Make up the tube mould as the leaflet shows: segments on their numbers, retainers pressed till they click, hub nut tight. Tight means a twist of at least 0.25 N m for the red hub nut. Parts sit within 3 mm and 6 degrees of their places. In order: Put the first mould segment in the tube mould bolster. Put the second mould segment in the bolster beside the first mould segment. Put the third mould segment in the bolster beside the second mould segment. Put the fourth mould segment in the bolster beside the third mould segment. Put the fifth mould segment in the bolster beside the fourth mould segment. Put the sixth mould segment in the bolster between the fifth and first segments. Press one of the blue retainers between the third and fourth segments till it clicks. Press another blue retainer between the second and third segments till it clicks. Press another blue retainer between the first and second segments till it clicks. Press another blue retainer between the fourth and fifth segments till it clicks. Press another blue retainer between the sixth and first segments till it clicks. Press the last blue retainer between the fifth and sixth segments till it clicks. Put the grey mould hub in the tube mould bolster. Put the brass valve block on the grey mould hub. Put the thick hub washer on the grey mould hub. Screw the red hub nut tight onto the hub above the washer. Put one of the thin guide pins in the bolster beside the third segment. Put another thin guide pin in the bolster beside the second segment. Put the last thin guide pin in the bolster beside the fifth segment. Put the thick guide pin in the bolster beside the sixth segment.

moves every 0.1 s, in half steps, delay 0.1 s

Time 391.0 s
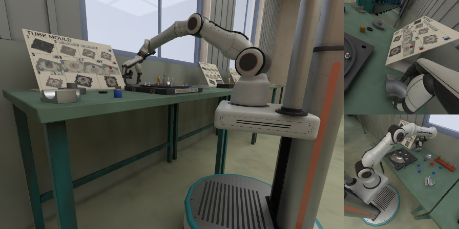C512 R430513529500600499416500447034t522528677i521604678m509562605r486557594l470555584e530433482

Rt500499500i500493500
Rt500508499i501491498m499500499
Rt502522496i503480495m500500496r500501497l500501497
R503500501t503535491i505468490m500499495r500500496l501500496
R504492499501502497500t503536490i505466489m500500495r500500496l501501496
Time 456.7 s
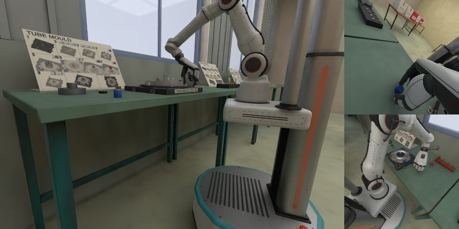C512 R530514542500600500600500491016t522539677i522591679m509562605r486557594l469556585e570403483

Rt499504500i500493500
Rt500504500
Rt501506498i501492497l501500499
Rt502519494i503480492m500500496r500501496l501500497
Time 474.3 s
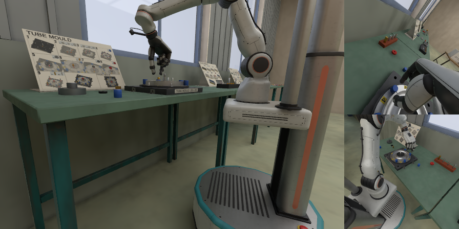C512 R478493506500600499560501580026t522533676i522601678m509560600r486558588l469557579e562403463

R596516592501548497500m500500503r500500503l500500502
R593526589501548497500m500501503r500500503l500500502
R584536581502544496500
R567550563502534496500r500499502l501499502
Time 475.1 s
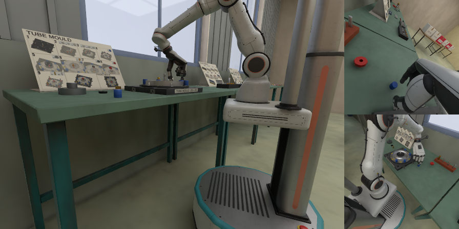C512 R505506534500600499591500542028t522532676i522601678m509562605r486557594l470555584e565403475

hold
hold
R510512518502502499500t500504500i500497500
R516526535
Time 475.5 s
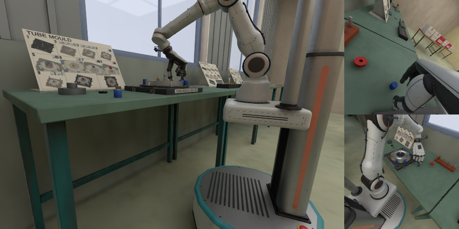C512 R506506534501600499591500542028t522532676i522601678m509562605r486557594l470555584e565403475

R513532530i500497500
R507532514t499503500i499497500
R504524502t499503500i499497500
R502514499t500503500i500496500
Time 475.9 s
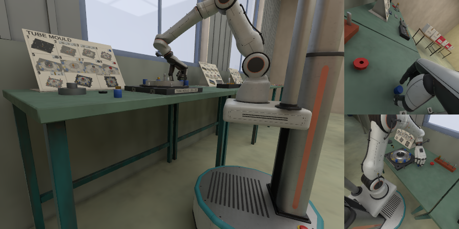C512 R508513539501600499591499541021t521537676i522597678m509562605r486557594l470555584e563405478

R502506499t500503500i500496500
Rt500503500i500496500
R503498501501500502500t500503500i500496500
Rt500503500i500496500
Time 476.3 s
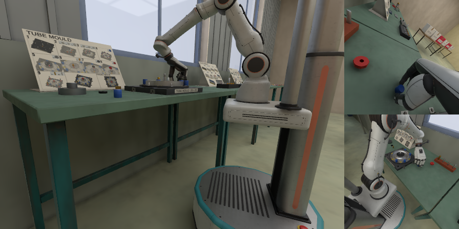C512 R508515539501600500591499542015t521541676i522593678m509562605r486557594l470555584e562405478

R502498499t500503500i500496500
Rt500503500i500496500
Rt500503500i500495500
Rt500504499i500494499
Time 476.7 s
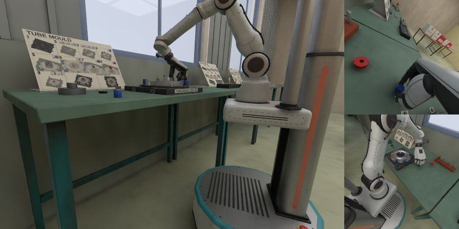C512 R508514539501600500591499541011t522544676i522590678m509562605r486557594l470555584e563405478

Rt501517495i502482494m500500496r500501496l500501497
Rt503529490i505471489r500500496l501501496
R502496499t503533488i506468487m500500495r500500496
R502486499t503534488i506468487m500500495r500500496l501501496
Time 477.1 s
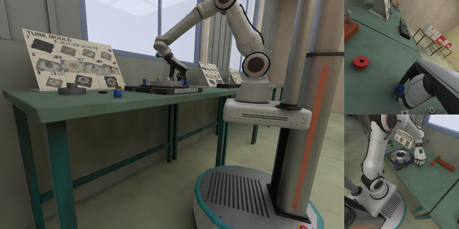C512 R508515539501600500591499541008t522545676i522587678m509562602r486557590l470556581e563405478

R500458490r500500496
R500430476i504467486m500500496r500501496l500501497
R497418442500502500500t505532488m500500496r500501496l500501497
R491426409499504498500
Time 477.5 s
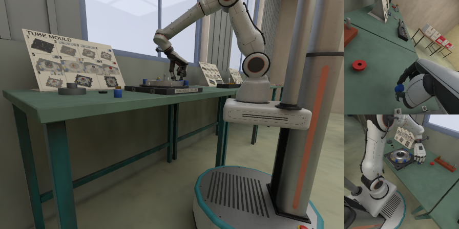C512 R507504535500600500591500541004t518548676i535585678m509562597r486558586l470558577e566403476

R488444387499504498500t512530488i490470486m500500496r500501496l500501497
R487464378499504498500t511527490i488475489m500500496r499501496l500501497
R486478374499504498500
R487488371497504499500t514522492m500501497r499502498
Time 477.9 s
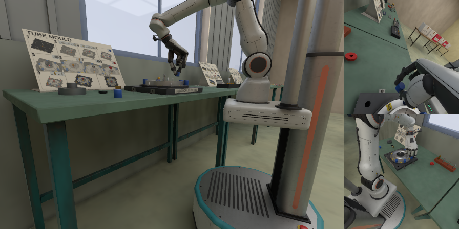C512 R505493511501600501592499539000t508555672i534584678m509563591r486559581l469559573e571399467

R487496371496506501500i499469486
R487500371t515529490r500502499
R487506371497504499500t512531489
R487510371497504499500
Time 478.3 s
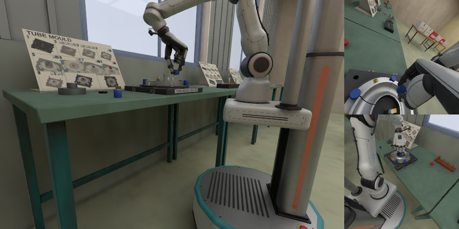C512 R501492483500600502593499536005t510548675i527585678m509563589r486561580l469559573e572399461

R486516374494504499500t510531489
R488522383494504499500
R492532411496504501500
R495538440t511530489i501471487
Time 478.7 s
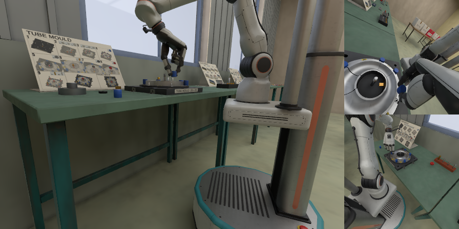C512 R498496456501600502594498533003t507549674i527584677m509563589r486561580l469559573e567401455

R498526472
hold
R503500501t513529491i504470487
hold
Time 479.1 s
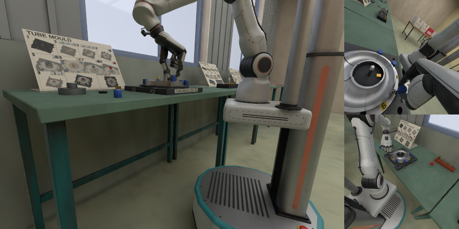C512 R498500451501600501595499532003t504549673i524583677m509563589r486561580l469559573e564402452

Rt512529490i500474488
Rt520525492
Rt523522494i495477490
hold
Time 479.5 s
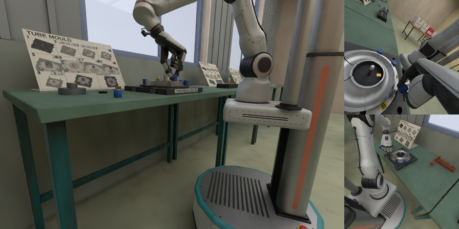C512 R498501451501600500595499532000t497556670i527576675m509563589r486561580l469559573e564402452

R501496504t526524494i502478490m500501500l500500499
R485482517t526519497i503484493m500501499r500501499l500501499
R467470533t526512500i502491497m500501497r499501497l500501498
R450474544t523506502i500498500m500501496l500501498
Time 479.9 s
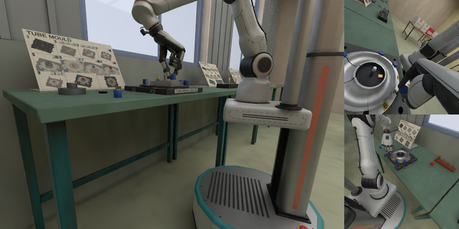C512 R495498453501600500595499532000t511560672i525569673m509564588r486561579l468560572e563402453

R443488551m500501499r499501498
R451498546t509494504i498512505m500497517r501496514l502495512
R465502534t505499503i499505503m500497520r501495517l502495515
R482502517i500500502r500497514
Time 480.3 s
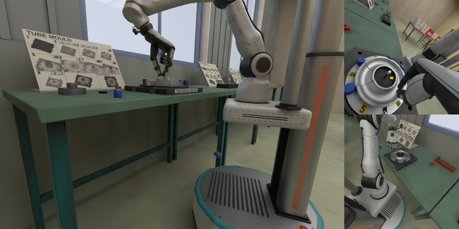C512 R484496462502600499595499532000t521554676i523578678m509562596r486558585l469556577e555407455

Rt500505500i500496500
Rt500503500i500496500
Rt501506498i501495498m500500499r500500499l501500499
Rt501509497i501491497m500499495r500500496l501500496
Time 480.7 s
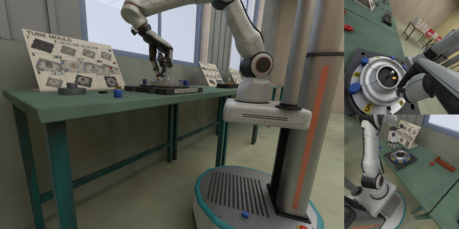C512 R483496463501600500595499532000t521557677i523576679m509562605r486557594l470555585e553408455

Rt501508498i501493498l501501496
R503498501t500504499i500496499m500500497r500500497
R506494477496486498500t500499500i500501500l501500499
R510490444492466496500t500487500i499514501m500500502r500500501l500499501
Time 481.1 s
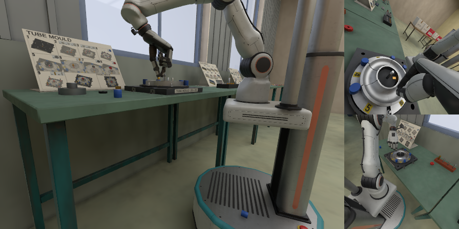C512 R483496463501600500594499533000t521558677i523575678m509562601r486557590l470556581e553408455

R515490412489446495500t500475501i498523501m500500503r500500503l500500503
R516492392488434493500t500477500i498521501m500500503l500500503
R516494382488430489500i499514499m499500503r500500503
R518496381488428486500
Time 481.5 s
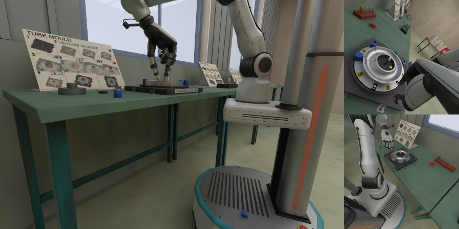C512 R486494442508599493572499570024t521535677i521597679m509562604r486557592l470556584e557406448

R518498381488428486500l500500501
R517498379491430487500
R515498383493434486500
R513500392495438486500
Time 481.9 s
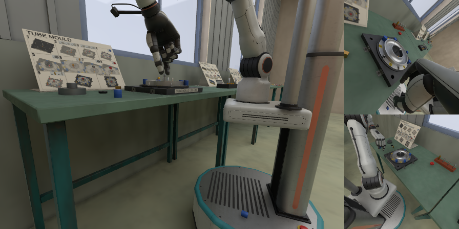C512 R490494416524597495525499597028t521532677i522601678m508562605r486557594l469556585e560407437

R513500402497442488500
R513500406498446489500
R514502403499446488500
R515502398502444489500
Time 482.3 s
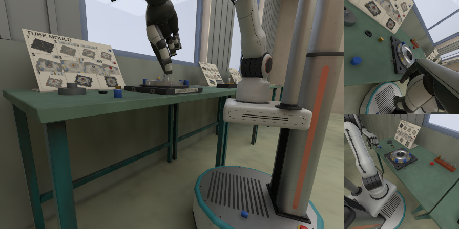C512 R493494394534594508480499598028t521532677i522601678m508562605r486557594l469556585e560411426

R515506402502446489500
R515508415502452492500
R508506448499470496500
R504500481
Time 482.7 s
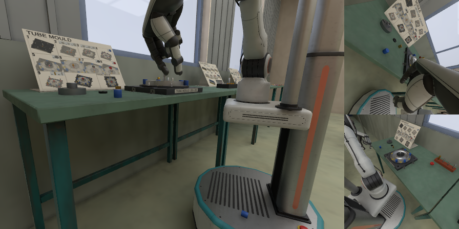C512 R497496375536590525444499583028t521532677i522601678m508562605r486557594l469556585e562417414

R498498501498500501500
hold
hold
hold
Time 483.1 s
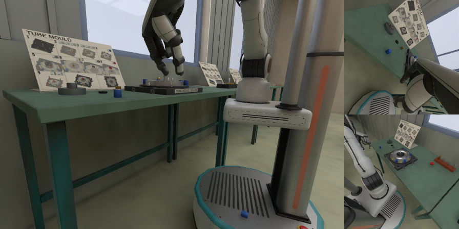C512 R497496374536590525443499582028t521532677i522601678m508562605r486557594l469556585e562418412

hold
hold
R499498503
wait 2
R501500502
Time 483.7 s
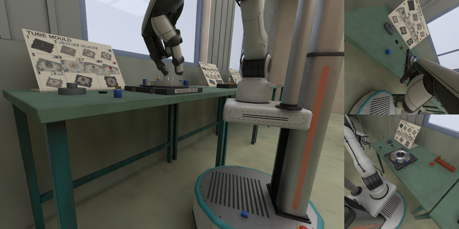C512 R496496374535590525443500582028t521532677i522601678m508562605r486557594l469556585e562417413

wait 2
Rt500498501i499504501
Rt500486502i499517502
Rt500469502i499528502
Rt500461499i500538497
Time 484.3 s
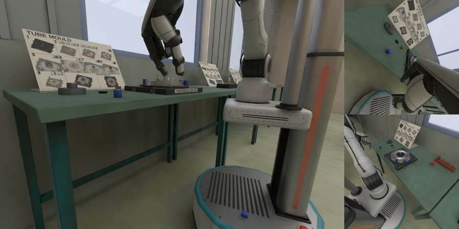C512 R496496374535590525443500582043t521523678i521613680m508562605r486557594l469556585e562417413

Rt501471498i501525497
Rt501482496i501517496
hold
hold
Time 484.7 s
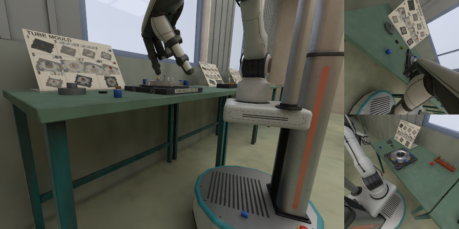C512 R496496374535590525443500582097t522486676i521647677m508562605r486557594l469556585e562417413

R503518498497504499500t499503501i500499501
R507542493493508497500t500510501i500493501
R514570488489512495500t500515501i500490501
R521590485485516493500t500512500i500487501
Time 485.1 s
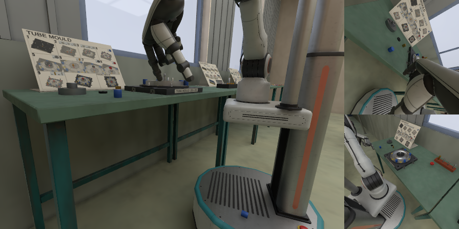C512 R497503373538590521446503584088t522492677i522642677m508562605r486557594l469556585e561418412

R531610481482524491500t500511500i500486501
R540620477479532490500t500512500i500487500
R549624476479536490500t500514500i500488500
R556622476480540489500t500512500i500489500
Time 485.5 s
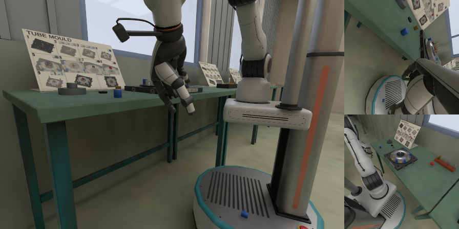C512 R506527367547588502465517592064t522508677i522625678m508562605r486557594l469556585e557423410

R562618477481544486500t500510499i500488496
R566618476483550485500t500509494i500488490
R570614479484554484500t500510487i501488482
R576610480486556483500t501508485i502489483
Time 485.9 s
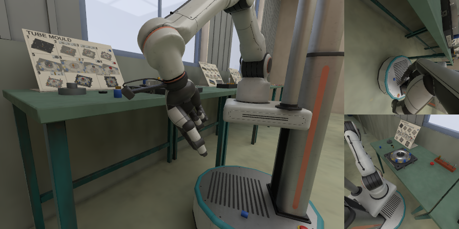C512 R520554360552582475500529596041t522523673i522608670m508562606r486557594l470556585e552429408

R578610483490562482500t500503491i501497491
R577610489494568480500t501505490i500498496
R574610498499572481500t501508492i499500501r500500499l501500499
R572608509505576482500t502514492i501493500m501500497r500501497l501500497
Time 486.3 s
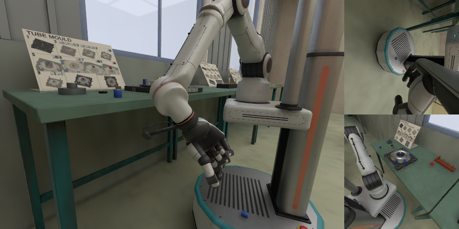C512 R537579355543574448548530582029t523531657i523601657m508562606r486557594l470556585e546437406

R567606524513578484500t500501499i500499499m501500500r500501500l501500500
R565606538520580484500t500500503i501496497m500500499r500500499l500500499
R564604555526578485500t500495501i500503499m500500502r500500502l500500502
R563596571530572484500t500497500
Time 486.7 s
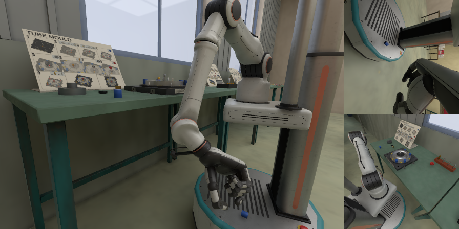C512 R550603360518578440589513543022t523536655i524597656m509562604r486557593l470556583e540447405

R565586584534566486500t500498499
R565578591535560488500
R567568597536552490500
R566556600538546491500
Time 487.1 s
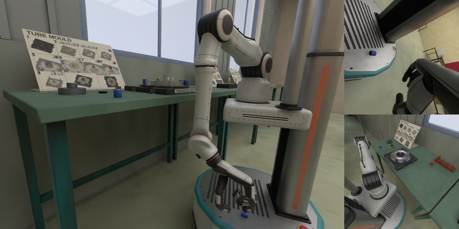C512 R563623379500591458600498498025t523534655i524599656m509562606r486557594l470556585e534457405

R571546607539542490500
R572538606538536491500
R565526591532528493500
R552516573525522495500
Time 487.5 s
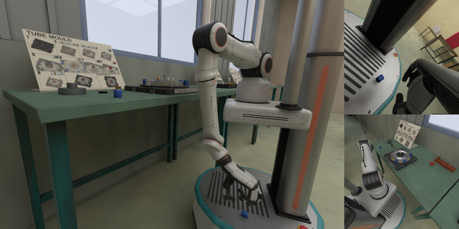C512 R578633403498599486594497467025t523534655i524600656m509562606r486557594l470556585e530467407

R538508552519514496500
R526504535515508497500
R515500519509504499500
hold
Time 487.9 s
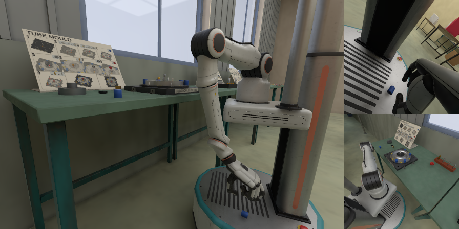C512 R585635414500600500590500457025t523534655i524600656m509562606r486557594l470556585e529471407

hold
hold
hold
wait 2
R499500498
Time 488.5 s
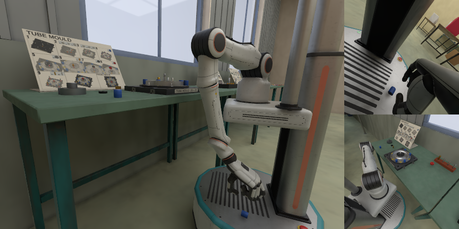C512 R585635415500600500590500457025t523534655i524600656m509562606r486557594l470556585e529471407

hold
hold
hold
R508516494502510496500
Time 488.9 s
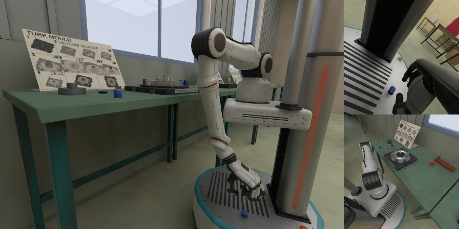C512 R585635414500600500590500457025t523534655i524600656m509562606r486557594l470556585e529471406

R515536490507520493500
R517552489509520492500
R514560488505518494500
R510560493502514496500
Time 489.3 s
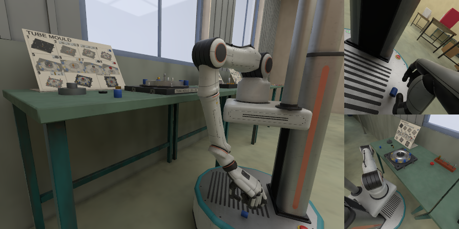C512 R588644412505600506584499446025t523534655i524600656m509562606r486557594l470556585e530479404

R505556497501508497500
R502546499
R500536500
R500526500
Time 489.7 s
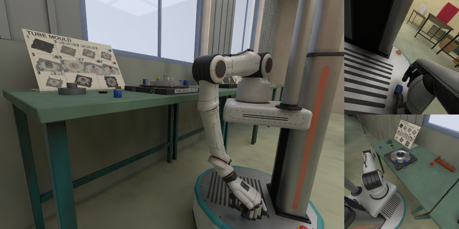C512 R590655412508599507581498442025t523534655i524600656m509562606r486557594l470556585e531493404

R500518500
hold
hold
hold
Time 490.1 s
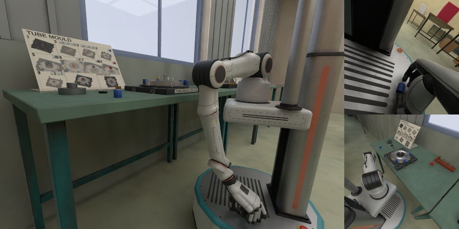C512 R590659412507600506581498442025t523534655i524600656m509562606r486557594l470556585e531497404

hold
Rt501507500i500495500
hold
hold
Ri500495500
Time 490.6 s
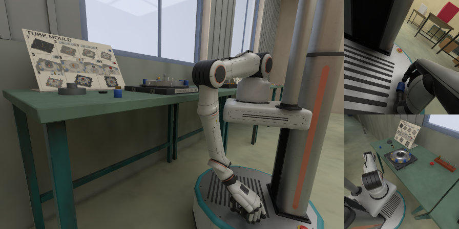C512 R590659412507600506581498442017t524540655i524595656m509562606r486557594l470556585e531497404

hold
Rt500501500i501495500
Rt500502500i501495500
Rt500503500i501495500
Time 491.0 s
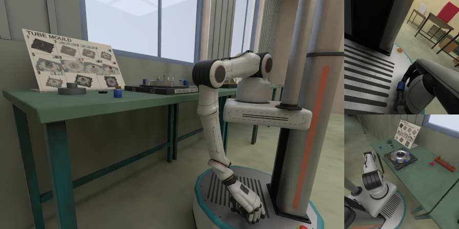C512 R590659412507600506581498442013t524541655i525590656m509562606r486557594l470556585e531497404

Rt500498500i500495500
Rt500501499i500498499m500500499r500500499l500500499
Rt500504498i500496498m500500496r500500496l500500496
Rt501508497i501495497m500499495l501500496
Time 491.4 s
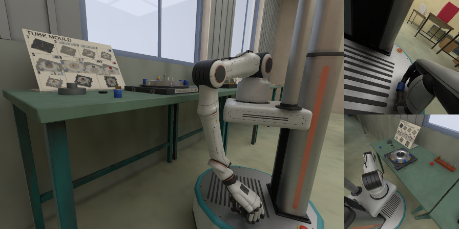C512 R590659412507600506581498442012t524541655i525587657m509561605r486557594l470556584e531497404

Rm500500495r500500496l501501496
Rt501508498i501493497m500500495r500500496l501501496
Rm500500495r500500496
Rm500500496r500501496l500501497
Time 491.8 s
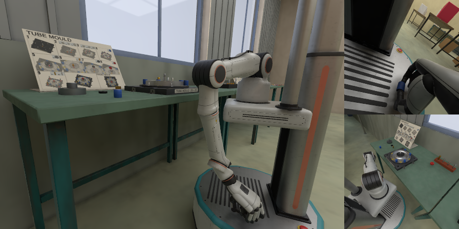C512 R590659412507600506581498442010t524543654i525587656m509561598r486557588l470557579e531497404

Rm500500496r500501496l500501497
Rm500500496r500501496l500501497
Rm500500496r499501496l500501497
hold
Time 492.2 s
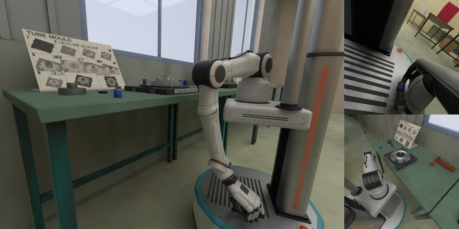C512 R590659412507600506581498442010t525543654i525587656m509561593r486558583l470558575e531497404

Rm500502498r499502498l500501498
R500496500
R500490500
R500486500m500501499r500502499
